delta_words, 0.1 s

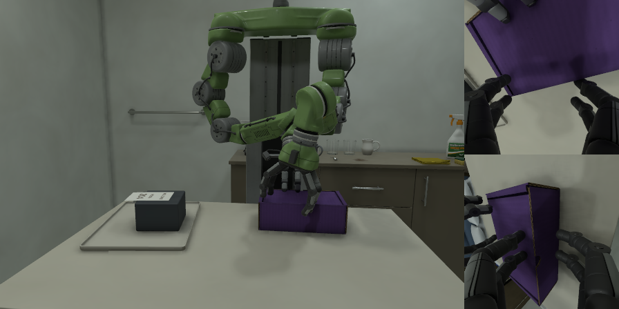R 170 276 956, -11 77 -63, 13 64 75, 45, tips 18 -31 147, 18 30 146, -18 30 147, -18 -32 146. L 136 256 819, -23 97 9, 82 24 -52, 95, tips 18 56 147, 18 -54 147, -18 -57 147, -18 57 147. Base. Camera 341, 0 17 99, 100 0 0

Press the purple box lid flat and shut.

R down 1 tipaway 0 close 2t500502499i500499500m500500500r500502500 L right 0 tipaway 0 open 2t501500500i500497500m500500500r500500500 B500500500
